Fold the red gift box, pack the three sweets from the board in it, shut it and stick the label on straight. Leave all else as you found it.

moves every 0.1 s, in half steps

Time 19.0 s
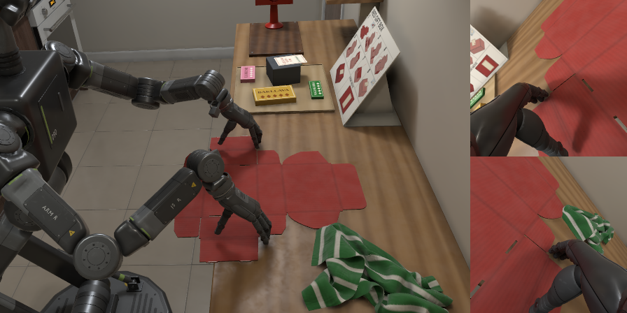C535 R494710475485598489599515499096t515488623i522605624m505603625r487607622l472604602e419683433 L494710576486599507401486501096t515512623i521394624m505397625r487393622l472396602e417685619

Rm502500501 Lm498502501
Rm502501501
Ri500499500m502502501 Lm498501501
Ri500498501m502503501 Lm498500501
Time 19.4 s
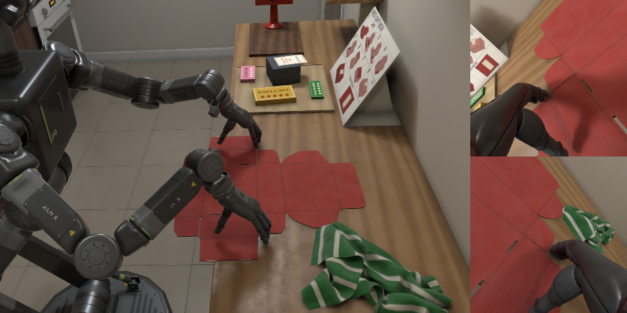C535 R494710476485598489599515499096t515488623i522605624m505603626r487607622l472604602e419683434 L493710577485599507401485501096t515512623i521394624m504397625r487393622l472396602e417685619

Ri500497501
Ri500495501m502504500 L497508505m498499501
R499492502i500495501m502505500 L496484498
R503468499i500496501 L496450486500498504500m498498501e523478496
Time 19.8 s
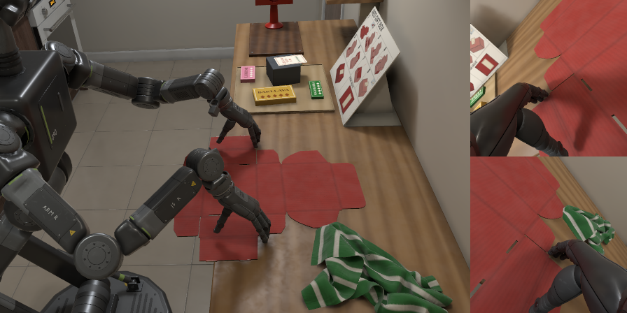C535 R494710476483598489599517499096t515488623i521600625m506606626r487607622l472604602e420683434 L493709576484598507401484500096t515512623i521394624m502396626r487393622l472396602e418684619

R516448495502502501500i500497501m501504500 L486440458497500496500m500499500
R526444494505510496500i500502500m498500499 L470458429496500491500m501498499
R537456495507518490500i500506499m498499499 L455484407495500488500m502499499
R545470497512524486500i500506498 L454492404496500486500
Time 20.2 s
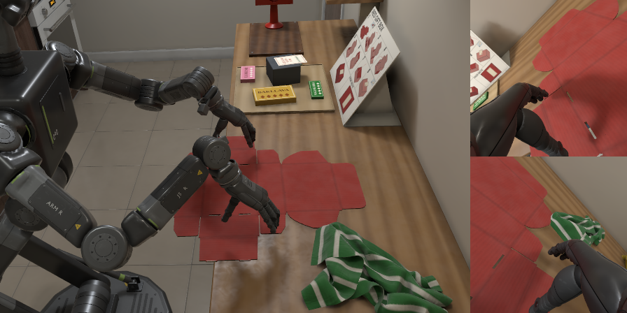C535 R499701475486599493599514494096t515488623i521602625m505607625r487607622l472604602e424679435 L488702565489599505401489500096t515512623i521394624m503394626r487393622l472396602e421684615

R553482499513526484500i500504499m499499500 L454496404496500486500
R553488499511528483500 L458496406496500486500
R552490501511528483500e513492518 L456498405496500486500
R552490501511526483500 L456498405496502486500
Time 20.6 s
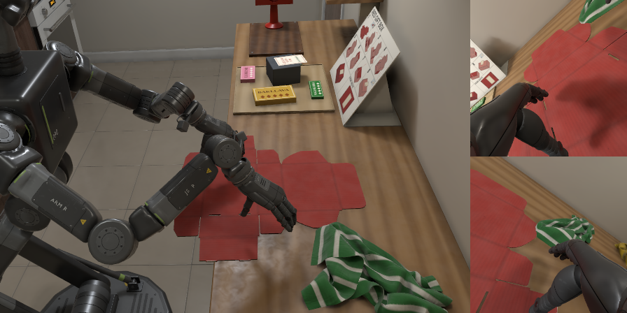C535 R511698476496600504597505475096t515488623i521605624m504606625r487607622l472604602e427678440 L480701545499600502400499500096t515512623i521394624m504394625r487393622l472396602e421689605

R552490501511526483500 L456496405496502486500
R549490502511528483500 L457496408496500486500e510508444
R536492501508520486500 L467498432497500489500e511498463
R515494501504510493500 L484498471
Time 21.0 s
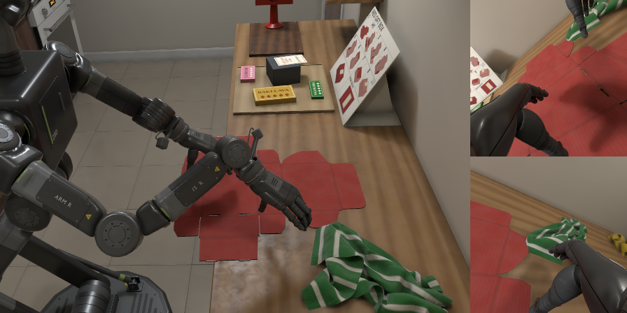C535 R521697476508599511591497459096t515488623i521606624m504606625r487607622l472604602e429676444 L472701526509600500400509501096t515512623i521394624m504394625r487393622l472396602e422691595

L496498495
hold
hold
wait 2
R500500500 L498498504
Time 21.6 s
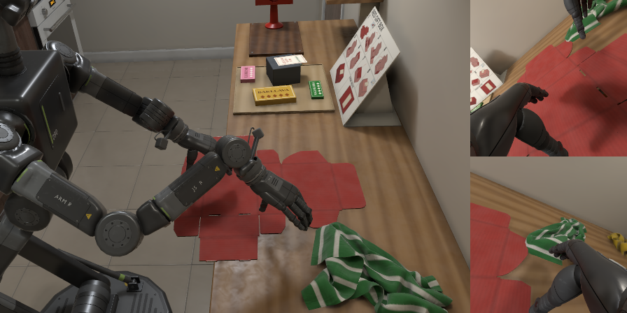C535 R521697476508599511591497458096t515488623i521606624m504606625r487607622l472604602e429676444 L472701526509600500400509501096t515512623i521394624m504394625r487393622l472396602e422691594

hold
hold
hold
B502499500
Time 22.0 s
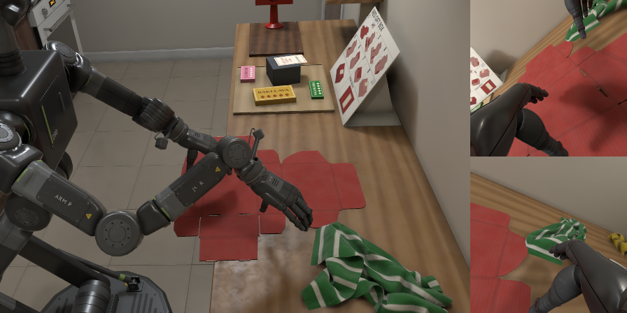C535 R522697476508599511591497458096t515488623i521606624m504606625r487607622l472604602e429676444 L472701527509600500400509501096t515512623i521394624m504394625r487393622l472396602e422691595

B510496500
B523492500
R504502497 B536487500
B546483500
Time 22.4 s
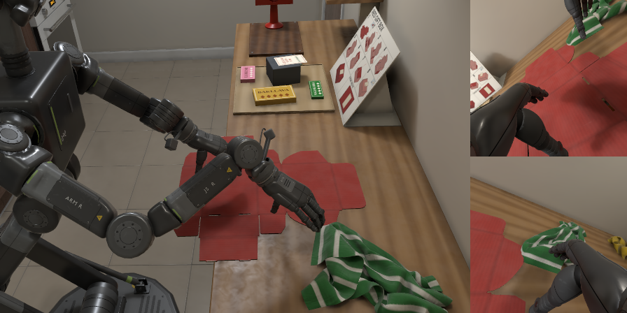C535 R531696472509599511591497458096t515488623i521606624m504606625r487607622l472604602e438676442 L482701523509600499400509501096t515512623i521394624m504394625r487393622l472396602e430691592

B552481500
B552481500
B545483499
B535487499
